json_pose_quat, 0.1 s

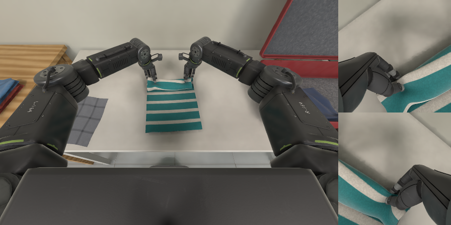R 620 -90 795, -39 15 -91, 92 4 -39, 4, tips 13 25 105, 14 42 105, 4 42 106, -11 39 103, -24 40 91. L 613 81 794, -38 -19 -91, -92 -4 39, 5, tips 13 -26 105, 19 -44 106, 3 -42 106, -10 -39 103, -23 -40 92. Base. Head 0 60. Camera 122 0 1285, 50 0 -87, 0 -100 0
{"right": {"position": [0.620, -0.090, 0.795], "rotation": [0.197, -0.689, -0.693, 0.085], "gripper": 0.004, "thumb": [0.013, 0.025, 0.105], "index": [0.014, 0.042, 0.105], "middle": [0.004, 0.042, 0.106], "ring": [-0.011, 0.039, 0.103], "little": [-0.024, 0.040, 0.091]}, "left": {"position": [0.613, 0.081, 0.794], "rotation": [0.203, 0.716, -0.663, -0.075], "gripper": 0.005, "thumb": [0.013, -0.026, 0.105], "index": [0.019, -0.044, 0.106], "middle": [0.003, -0.042, 0.106], "ring": [-0.010, -0.039, 0.103], "little": [-0.023, -0.040, 0.092]}, "base": [0.000, 0.000, 0.000], "head": [0.002, 1.048]}

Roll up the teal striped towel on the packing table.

{"right": {"position": [0.628, -0.090, 0.803], "rotation": [0.157, -0.692, -0.703, 0.043], "gripper": 0.000, "thumb": [0.015, 0.048, 0.097], "index": [0.016, 0.031, 0.101], "middle": [0.004, 0.036, 0.103], "little": [-0.024, 0.039, 0.091]}, "left": {"position": [0.620, 0.082, 0.803], "rotation": [0.162, 0.720, -0.674, -0.034], "gripper": 0.000, "thumb": [0.015, -0.048, 0.097], "index": [0.017, -0.032, 0.100], "middle": [0.004, -0.035, 0.102], "ring": [-0.010, -0.039, 0.102]}, "head": [0.000, 1.048]}
